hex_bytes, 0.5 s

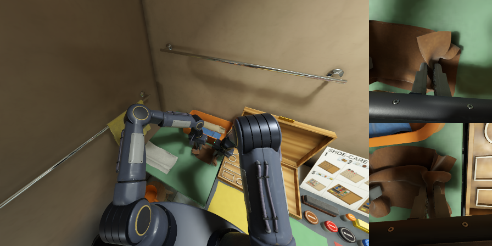R 199 697 409, -22 97 13, 84 26 -48, 10. L 97 700 466, 14 99 -8, -85 16 49, 9. Base. Head 15 45. Camera 736, 0 71 70, 100 0 0

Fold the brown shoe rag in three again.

8018708C1800800800EE280684C90064E81E802EEE800800800800800
